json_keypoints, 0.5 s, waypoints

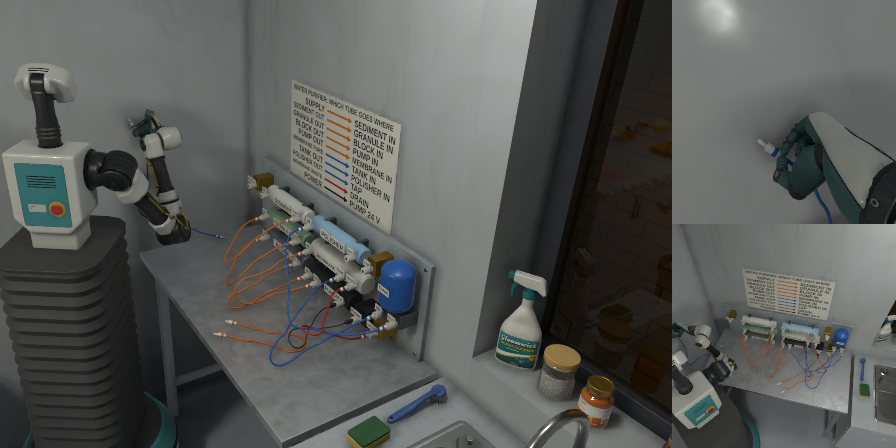R 443 -106 1279, 28 90 -35, 93 -16 33, 0, tips 18 34 108, 20 48 108, 7 45 63, -10 43 56, -22 42 51. Base. Camera -1692 -819 1970, 90 -2 -44, 0 -100 5
{"arm": {"points": [409.5, -213.1, 1320.8, 433.8, -103.9, 1276.1, 452.4, -107.2, 1282.7], "thumb": [17.5, 33.5, 107.5], "index": [19.6, 48.0, 108.2], "middle": [6.6, 44.6, 62.6], "ring": [-9.7, 43.0, 55.9], "little": [-21.8, 42.0, 51.0]}, "base": [0.0, 0.0, 0.000]}

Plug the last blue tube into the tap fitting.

{"arm": {"points": [398.2, -248.1, 1415.9, 428.5, -155.2, 1345.5, 447.1, -158.5, 1352.0], "thumb": [18.6, 50.0, 99.8], "index": [21.6, 39.8, 100.2], "middle": [6.6, 44.4, 63.3], "ring": [-9.8, 43.2, 55.7], "little": [-21.4, 42.0, 51.0]}, "base": [0.4, 0.3, 0.001]}
